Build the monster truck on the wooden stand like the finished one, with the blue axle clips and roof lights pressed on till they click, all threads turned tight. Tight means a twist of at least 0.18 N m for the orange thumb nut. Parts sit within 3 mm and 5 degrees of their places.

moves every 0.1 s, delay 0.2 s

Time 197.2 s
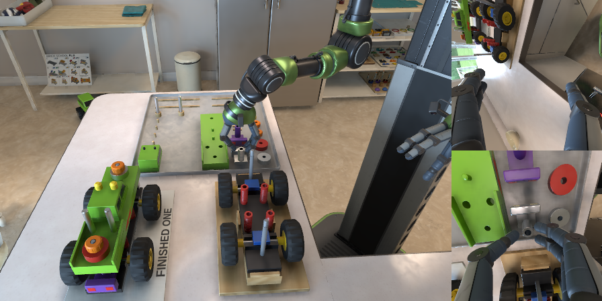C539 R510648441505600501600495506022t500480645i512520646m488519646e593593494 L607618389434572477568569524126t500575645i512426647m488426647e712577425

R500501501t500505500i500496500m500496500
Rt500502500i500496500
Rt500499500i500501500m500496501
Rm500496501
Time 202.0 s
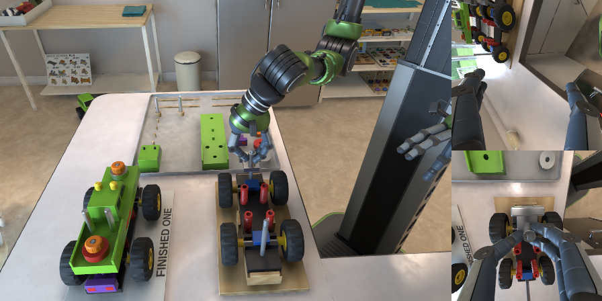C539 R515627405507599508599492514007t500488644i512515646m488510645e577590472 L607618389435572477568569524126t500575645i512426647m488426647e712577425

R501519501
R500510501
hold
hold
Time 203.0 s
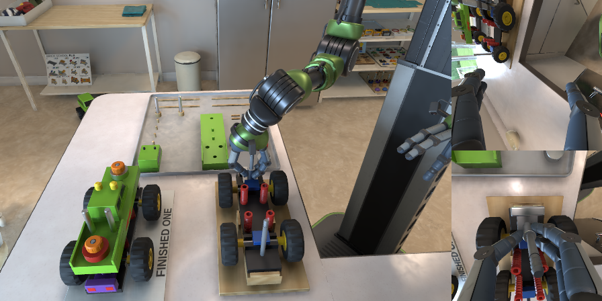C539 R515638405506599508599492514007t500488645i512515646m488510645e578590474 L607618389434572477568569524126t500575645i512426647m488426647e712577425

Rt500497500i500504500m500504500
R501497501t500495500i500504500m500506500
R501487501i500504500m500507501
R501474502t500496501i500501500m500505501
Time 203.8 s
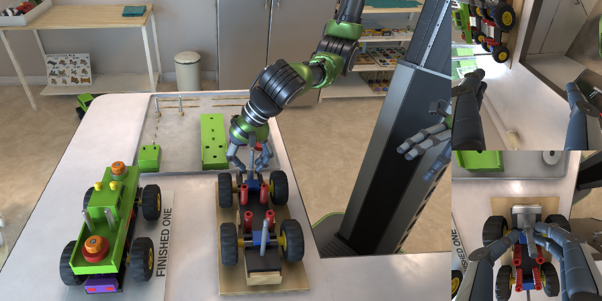C539 R515631406506599508599492514023t500480646i512521647m488519646e578590473 L607618389435572477568569524126t500575645i512426647m488426647e712577425

R496494554499506500500
R496510558498506500500m500502500
R495521559499506500500
R495524558499506500500
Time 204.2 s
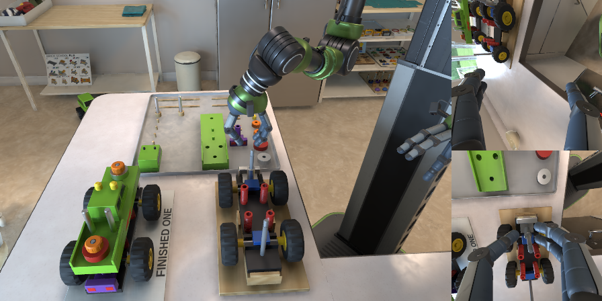C539 R513621420506600505599494508026t500478646i512521647m488521646e582592482 L607618388434572477568569524126t500575645i512426647m488426647e712577425

R495525557499507501500
R496525557499507501500
R496526557498507501500
R496525557498506501500
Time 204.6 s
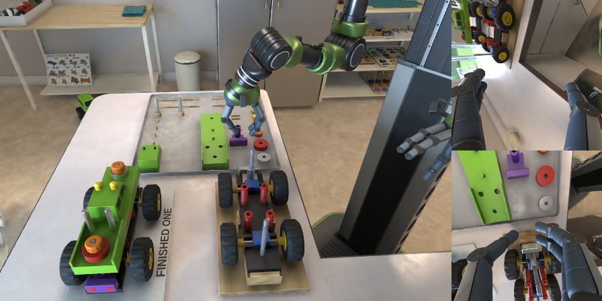C539 R511628438506600503600494502026t500478646i512521647m488521646e589593491 L607618389434572477568569524126t500575645i512426647m488426647e712577425

R495525556499506501500
R496524554499506501500
R496520546499505501500
R497515535500504501500
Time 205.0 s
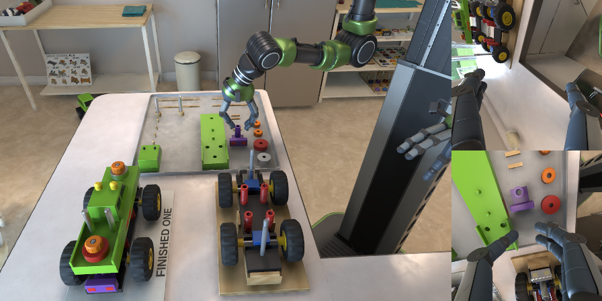C539 R510637458506600500600494494026t500478646i512521647m488521646e599593497 L607618389434572477568569524126t500575645i512426647m488426647e712577425

R499509521
hold
hold
hold
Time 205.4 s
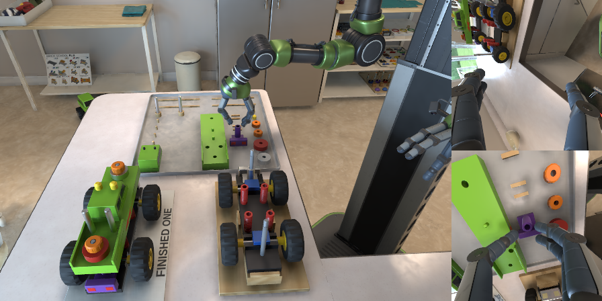C539 R508643471505600499599495489026t500478646i512521647m488521646e604592497 L607617389434572477568569524126t500575645i512426647m488426647e712577425

hold
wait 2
R500507500
R500514499499500500500t500505500i500495500m500496500
R501519499t500506500
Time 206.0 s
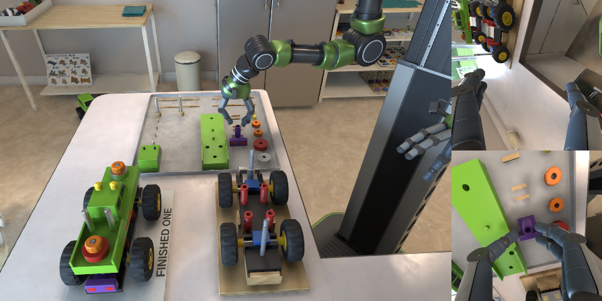C539 R508644472505600499599495489026t500478646i512521647m488521646e605592497 L607617389434572477568569524126t500575645i512426647m488426647e712577425

R501518499t500506500i500495500m500496500
R501512500t500506500i500495500m500496500
Rt500506500i500495500m500496500
Rt500503500i500494500m500496500
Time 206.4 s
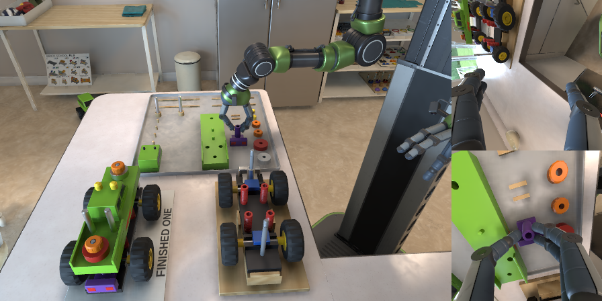C539 R508650471505600499599495489016t500484646i512516647m488518646e605592497 L607618389434572477568569524126t500575645i512426647m488426647e712577425

Ri500498499m500500501
Rt500508496i500494497m500495498
R500501500t500516493i500489495m500490496
Rt500520490i500485494m500485494
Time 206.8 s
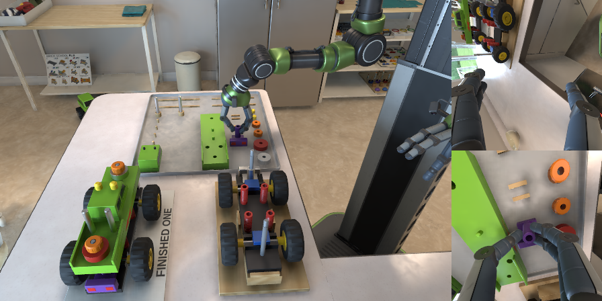C539 R508650471505600499599495489012t500486646i512514647m488516647e605592497 L607618389434572477568569524126t500575645i512426647m488426647e712577425

R500500500t500518491
Ri500485494m500485494
Rt500515493i500487495m500487495
Rt500511495i500490496m500489496
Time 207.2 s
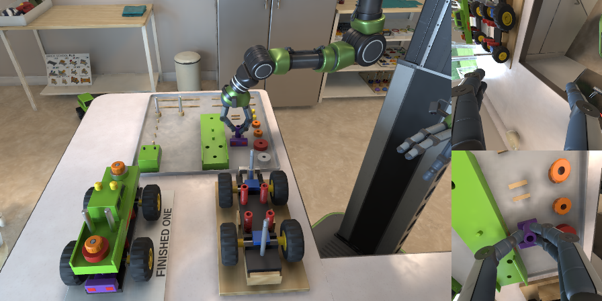C539 R508651471505600499599495489008t500489645i512513646m488515646e605592497 L607618389434572477568569524126t500575645i512426647m488426647e712577425

R501497500
R500486500
R500471501t500512495
R500453501
R501441500
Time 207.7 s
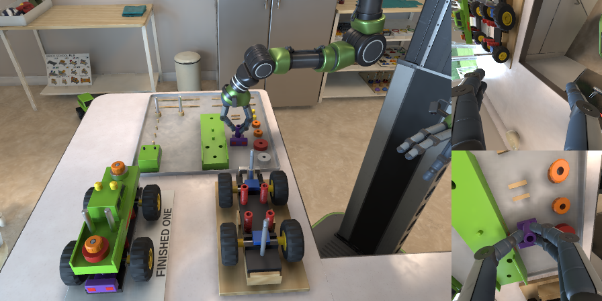C539 R508649471505600499599495489008t500488645i512513646m488515646e605592498 L607618389434572477568569524126t500575645i512426647m488426647e712577425

R501434498
R501433494500500500500t500514494i500488496m500487495
R502438482t500515493i500487495m500486494
R503446468t500517492i500486494m500484493
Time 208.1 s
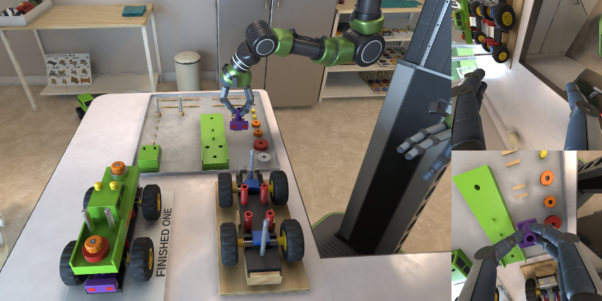C539 R508631471505600499599495489008t500488645i512513646m488515646e603593497 L607618389434572477568569524126t500575645i512426647m488426647e712577425

R505460452
R505474441
R506486434
R506491432t500515493i500488495m500487494
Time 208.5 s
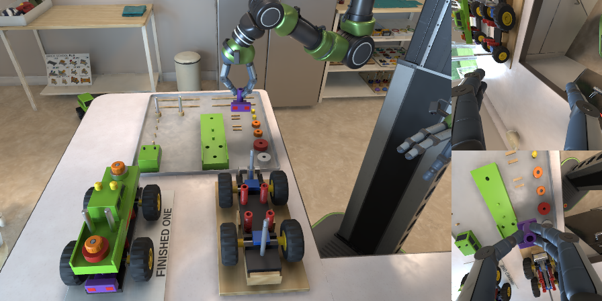C539 R509611462504600499599496489008t500489645i512512646m488515646e594593494 L607617389434572477568569524126t500575645i512426647m488426647e712577425

R507494432t500513495i500490496m500488495
R507494433499500500500
R506494433t500512496m500489496
R506493433t500513494
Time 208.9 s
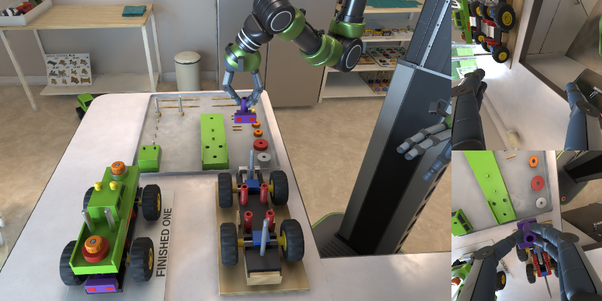C539 R511607438505600499599495489008t500488645i512513646m488515646e583593486 L607618389435572477568569524126t500575645i512426647m488426647e712577425

R506493433t500512495i500491497
R507494433t500513494i500490496m500488495
R507494433t500515493i500488495m500487494
R507493433t500513494i500490496m500488495
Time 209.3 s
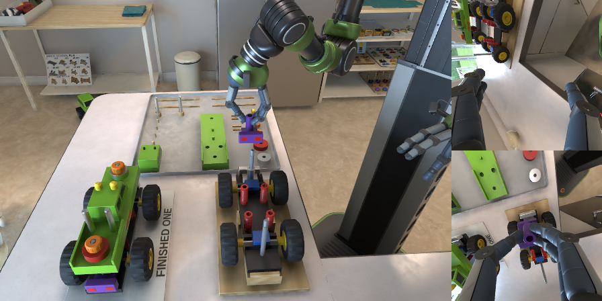C539 R513605414505600499599495489008t500488645i512513646m488515646e575590472 L607618389435572477568569524126t500575645i512426647m488426647e712577425

R507493433t500514493i500488495m500487494
R506493433t500516492i500487494m500485494
R506493434t500517492i500486494
R506494434
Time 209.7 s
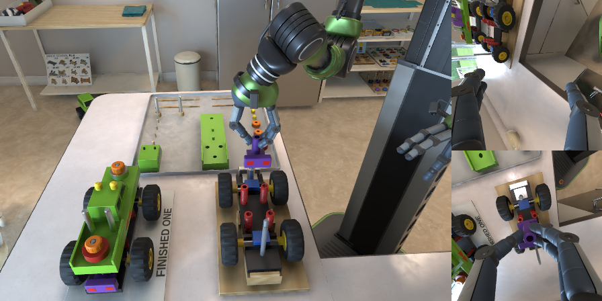C539 R516603390505600499599495489008t500489645i512513646m488515646e570583456 L607618388435572477568569524126t500575645i512426647m488426647e712577425

R507496434
R506501438
R505511454
R503520473
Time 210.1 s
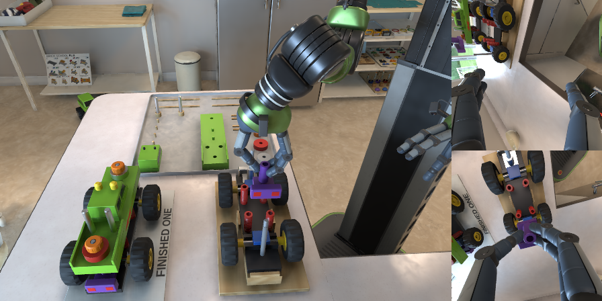C539 R518602363505600499599495489008t500489645i512512646m488515646e566569435 L607618388435572477568569524126t500575645i512426647m488426647e712577425

R501518490
R500510498
Rt500514494i500488495m500486494
Rt500511496i500491497m500489496
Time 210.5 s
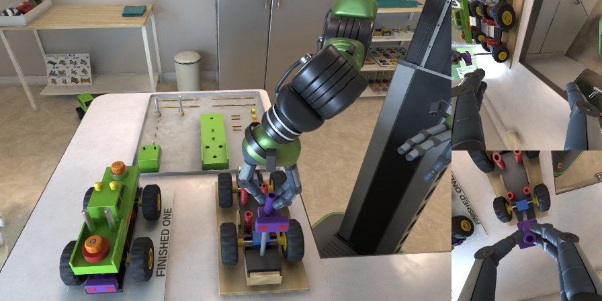C539 R519607353505600499599495489008t500489645i512512646m488515646e566565431 L607618388434572477568569524126t500575645i512426647m488426647e713577425

hold
hold
Rt500512495
hold
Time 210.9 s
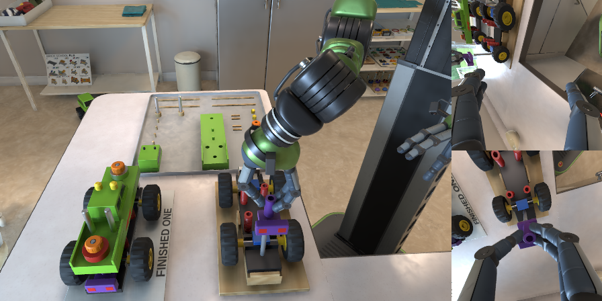C539 R519608353505600498599495489008t500488645i512513646m488515646e566565431 L607618389434572477568569524126t500575645i512426647m488426647e712577425

hold
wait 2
R500499503
hold
hold
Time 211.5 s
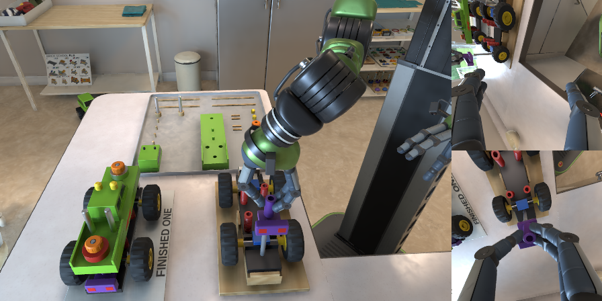C539 R519608353505600498599495489009t500488645i512513646m488515646e566565431 L607618388434572477568569524126t500575645i512426647m488426647e712577425

hold
R499500502500499500500
R498501502500498500500
R498503503500497500500
R499503502
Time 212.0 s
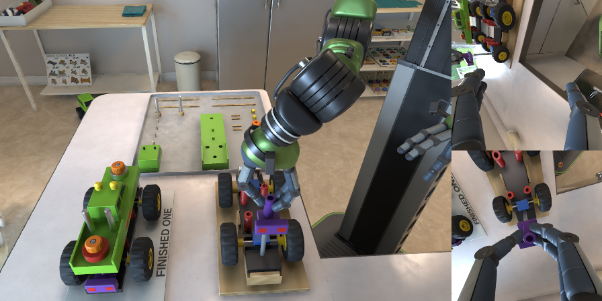C539 R519608353505600498599495489009t500488645i512513646m488515646e566565431 L607618388434572477568569524126t500575645i512426647m488426647e712577425

R499505502
R500508502
R500516502
R501523502
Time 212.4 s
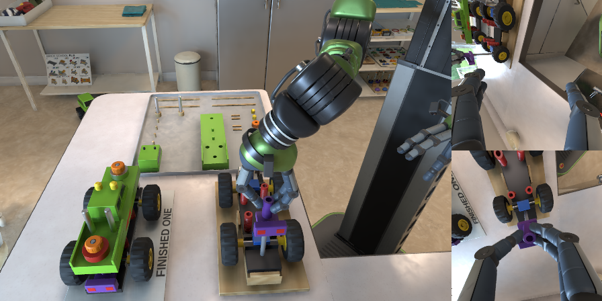C539 R518610353505600499600495492009t500488645i512513646m488515646e566566431 L607618388434572477568569524126t500575645i512426647m488426647e712577425

R500529501
R500534501
R500536501
R500537501t500513495i500490496m500488495
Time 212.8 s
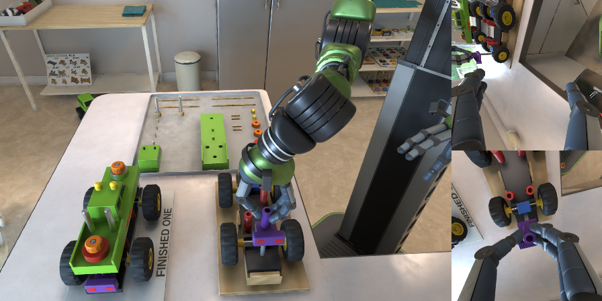C539 R518618353505600499600495492009t500488645i512513646m488515646e566567432 L607618388434572477568569524126t500575645i512426647m488426647e712577425

R501536502t500515493i500488495m500486494
R501534502t500516492i500487494m500485493
R501526502t500517492i500486494m500484493
R500518501
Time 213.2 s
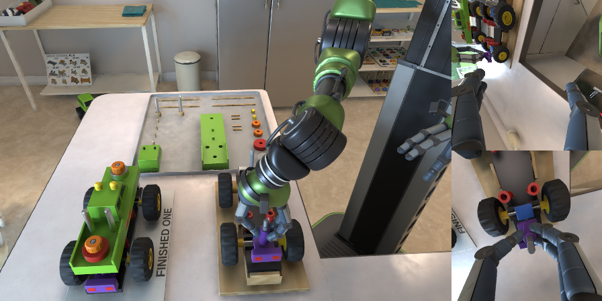C539 R518632353505600499600495492008t500488645i512512646m488515646e566566432 L607618388434572477568569524126t500575645i512426647m488426647e712577425

R500509501
Rt500511495i500491496m500488495
Ri500491497
hold
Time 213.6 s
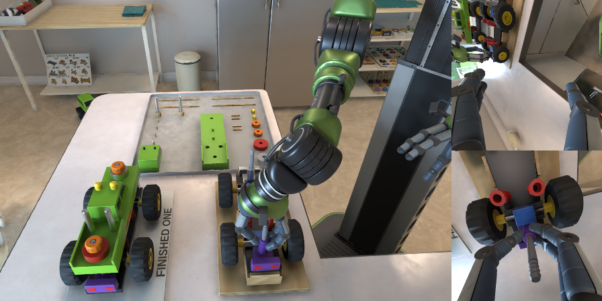C539 R518638353505600499600495492008t500489645i512512646m488514646e566565431 L607618388434572477568569524126t500575645i512426647m488426647e712577425

R500500502m500489496
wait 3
R501499502t500509497i500493498m500491497
Rt500503499i500498499m500497499
Rt500499500i500501500m500501500
R501499501t500498500i500502500m500502500
Rt500497500i500503500m500503500
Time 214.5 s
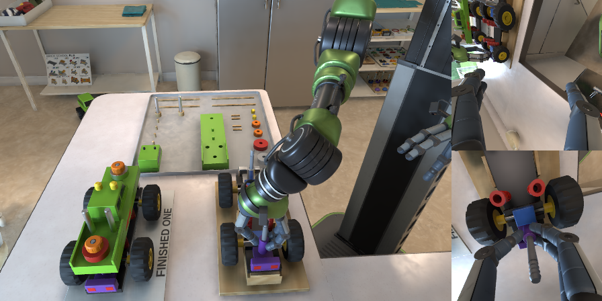C539 R518638353505600499600495491009t500488645i512513647m488515646e566565431 L607618388434572477568569524126t500575645i512426647m488426647e712577425

R501497501t500496500i500504500m500504500
R500486502t500494500i500505500m500505500
R500472502m500502500
R500454502m500499500
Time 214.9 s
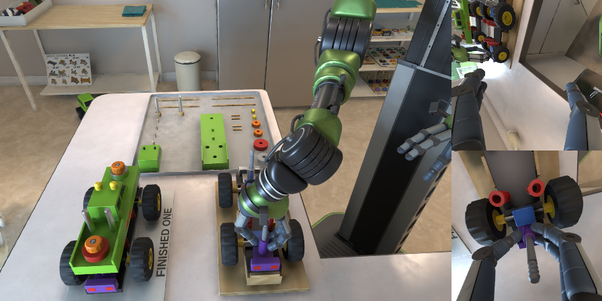C539 R518638353505600499600495491016t500484645i512516647m488518646e566565431 L607618388434572477568569524126t500575645i512426647m488426647e712577425

R500443504t500495500i500504500m500502500
R498439512t500488500i500512500m500511500
R495444524501500501500t500480500i500520500m500520500
R491459540502499501500t500475500i500525500m500525500
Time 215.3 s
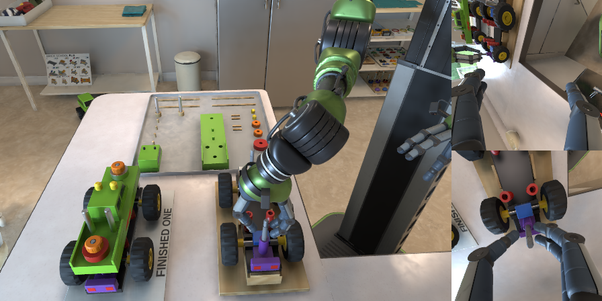C539 R518625353504600498600495492024t500479645i512520647m488520646e567567433 L607618388434572477568569524126t500575645i512426647m488426647e712577425

R487476553503499500500t500477500i500524500m500524500
R485493561504499500500
R483503564504499500500
R484508564
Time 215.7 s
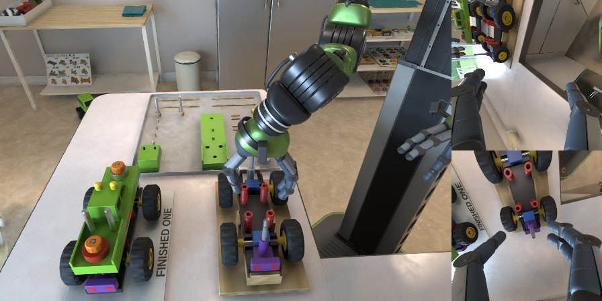C539 R515608367504600500600496492081t500450646i512548647m488548647e567575443 L607618388434572477568569524126t500575645i512426647m488426647e712577425

R484509564503499500500
R485510564503499501500t500499500
R485510564504499501500
R485510564504499501500
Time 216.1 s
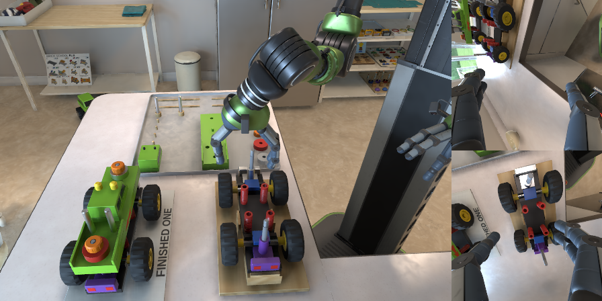C539 R509611387504600503600497493090t500446646i512553647m488553647e568582454 L607618389434572477568569524126t500575645i512426647m488426647e712577425

R484509564504499501500
R484509564503499501500
R484509564503499501500
R485509563503498500500
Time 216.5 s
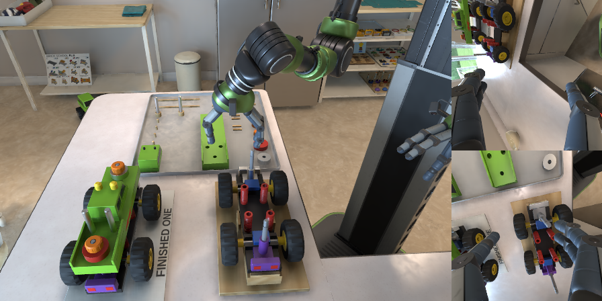C539 R504614409502600507600498495091t500446646i512553647m488553647e571587467 L607618389434572477568569524126t500575645i512426647m488426647e712577425

R485509563504498501500
R485509563
R485510564503499501500
R485512563503499501500
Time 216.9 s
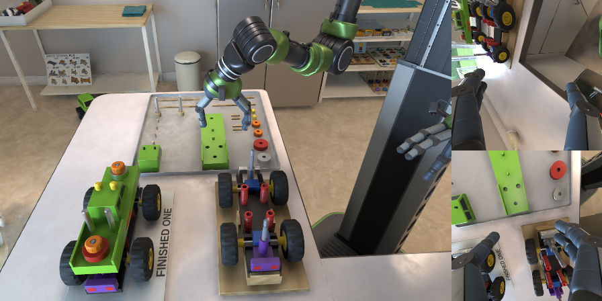C539 R498618432502599511600498496091t500446646i512553647m488553647e575591479 L607618389434572477568569524126t500575645i512426647m488426647e712577425

R486515561504498501500
R487525556503497501500
R489536548503496501500
R492549534502494501500
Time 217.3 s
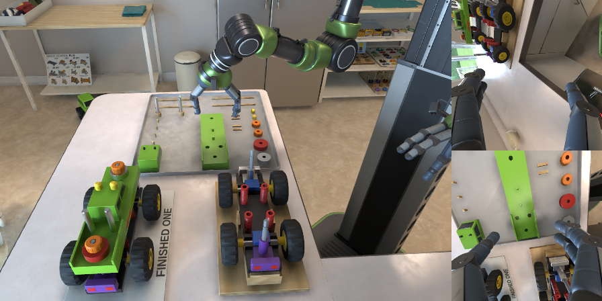C539 R492622454501599514600499498091t500446646i512553647m488553647e580592487 L607618389434572477568569524126t500575645i512426647m488426647e712577425

R496556520502493501500
R499551509501494501500
R501541503500495501500
R501524501
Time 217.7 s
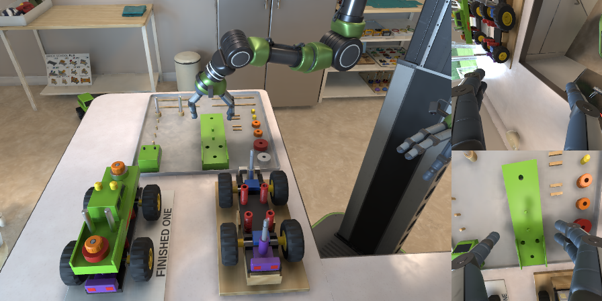C539 R488637467499599517600500505091t500445646i512553647m488553647e586593491 L607618389435572477568569524126t500575645i512426647m488426647e712577425

hold
hold
R500500500500500500500
hold
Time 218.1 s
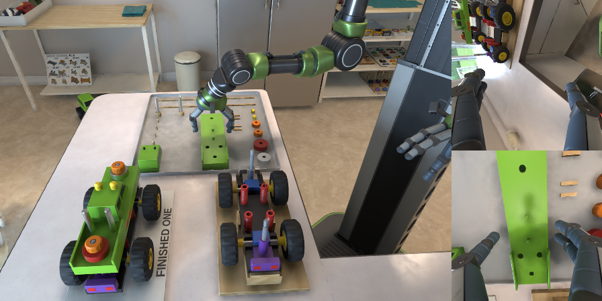C539 R488648468498599517600500509091t500446646i512553647m488553647e587593491 L607618389435572477568569524126t500575645i512426647m488426647e712577425

hold
R501499500
hold
hold
hold
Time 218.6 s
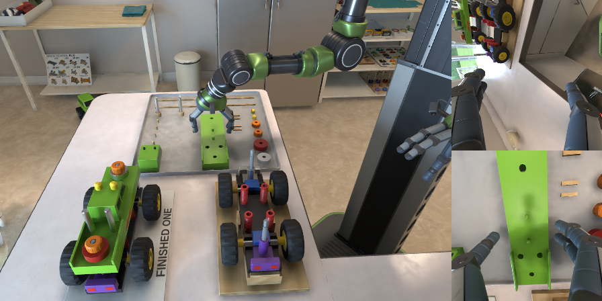C539 R488648468498599517600500509091t500446646i512553647m488553647e587593491 L607618389435572477568569524126t500575645i512426647m488426647e712577425

hold
hold
hold
R501500499
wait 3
R501509500
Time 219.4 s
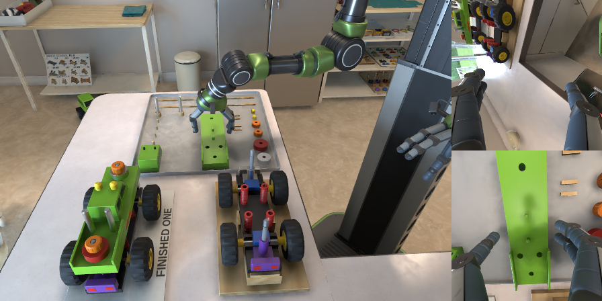C539 R488648468498599517600500509091t500446646i512553647m488553647e587593491 L607618389435572477568569524126t500575645i512426647m488426647e712577425

R502518500t500503500i500497500m500496500
R502524500500500499500t500504500i500496500m500495500
R502523500t500504500i500496500m500495500
R501515500t500504500i500496500m500495500
Rt500504500i500496500m500495500
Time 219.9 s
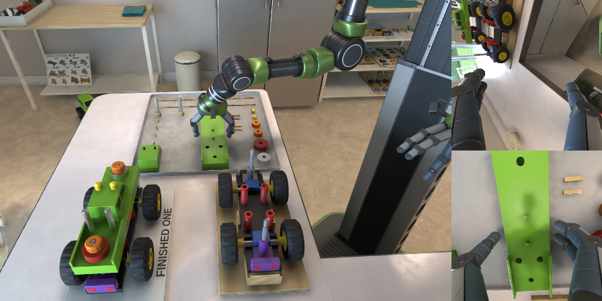C539 R489653467498599517600500509086t500448646i512551647m488550647e587593491 L607618389435572477568569524126t500575645i512426647m488426647e712577425

R500501500t500504500i500496500m500495500
Rt500504500i500496500m500499500
Rt500499500i500495500
Rt500511500i500492500m500491500
Rt500524497i500483499m500481499
